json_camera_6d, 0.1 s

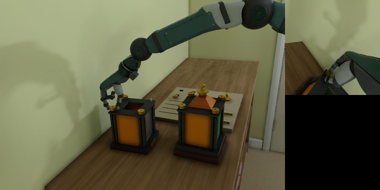R -108 41 958, 4 92 39, -98 -4 21, 8, tips 16 30 125, 17 62 126, 6 44 69. Base. Camera 1353, -6 -92 -38
{"arm": {"position": [-0.108, 0.041, 0.958], "rotation": [-0.211, 0.390, -0.897, -0.977, -0.043, 0.211], "gripper": 0.008, "thumb": [0.016, 0.030, 0.125], "index": [0.017, 0.062, 0.126], "middle": [0.006, 0.044, 0.069]}, "base": [0.000, 0.000, 0.000]}

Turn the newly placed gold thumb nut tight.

{"arm": {"position": [-0.108, 0.041, 0.957], "rotation": [-0.212, 0.390, -0.896, -0.976, -0.044, 0.212], "gripper": 0.011, "thumb": [0.018, 0.027, 0.124], "index": [0.015, 0.066, 0.126], "middle": [0.006, 0.044, 0.069]}, "base": [0.000, 0.000, 0.000]}
